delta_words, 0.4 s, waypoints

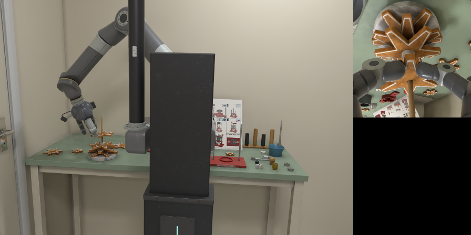R -395 370 1408, 30 92 27, -49 -9 87, 12, tips 0 -21 158, 30 94 176, 0 15 161, -30 95 176. Base. Camera 491, 0 19 98, 100 -2 0

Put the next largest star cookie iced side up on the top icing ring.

R down 37 tipaway 0 close 12t500514492i500501500m500478486r500500500 B500500500
